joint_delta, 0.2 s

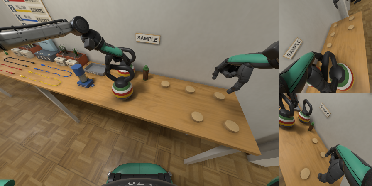R joints 129 98 -103 134 83 -73 28, 404 -310 249, -1 0 -100, 98 17 -1, 41, tips 15 8 124, 15 85 125, 6 44 74, -10 40 66, -21 40 60. L joints 108 46 -100 88 116 -56 -31, 560 111 201, 0 0 -100, -39 92 0, 83, tips 13 2 124, 24 -96 125, 6 -96 125, -10 -40 66, -21 -39 59. Torso joints 244. Base. Head 0 41. Camera 139 0 493, 66 0 -75, 0 -100 0

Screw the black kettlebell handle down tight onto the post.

R501503501504500498501499t500500500i500500500r500500499l500500500 L482492524477534461414485t497498500i504505501m500499499r500500500l500500500 B500500500
